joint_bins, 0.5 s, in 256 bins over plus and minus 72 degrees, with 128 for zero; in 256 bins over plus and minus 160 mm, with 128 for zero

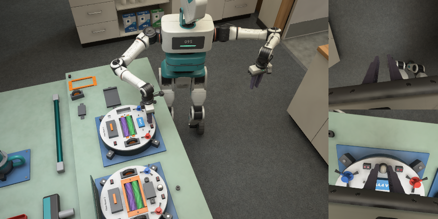R joints 75 42 -70 84 -102 99 118, 528 -259 100, 1 0 -100, 98 20 1, 27. L joints 112 78 -96 110 100 -103 52, 380 400 209, 0 0 -100, 32 -95 0, 25. Torso joints 365. Base. Camera 1573 -201 1440, -64 2 -77, 4 100 -1

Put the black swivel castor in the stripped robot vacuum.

129 128 129 129 129 130 129 0 128 128 128 128 128 128 128 50 127 128 128 128
